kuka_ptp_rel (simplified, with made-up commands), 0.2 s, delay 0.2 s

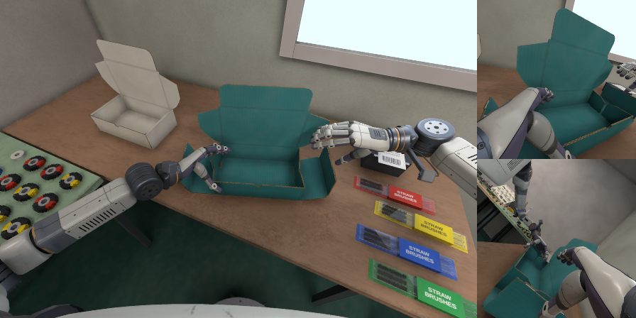R joints 40 63 -45 91 147 -64 -95, 505 -223 143, 16 64 -75, -5 76 64, 96, tips 15 -13 123, 21 106 124, 4 106 125, -12 107 121, -28 104 102. L joints 20 50 -44 117 52 -23 54, 492 68 70, 4 -81 -58, -97 11 -21, 96, tips 15 19 119, 21 -112 120, 4 -112 122, -13 -113 118, -29 -115 94. Torso joints 608. Base. Head 3 50. Camera 125 4 565, 64 3 -77, 5 -100 0

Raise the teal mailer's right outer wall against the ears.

R: PTP_REL {A1 -5.22, A2 -4.87, A3 5.42, A4 -3.63, A5 -3.21, A6 0.54, A7 0.28}
L: PTP_REL {A1 -0.03, A2 -0.01, A3 -0.05, A4 -0.06, A5 0.00, A6 0.09, A7 -0.06}
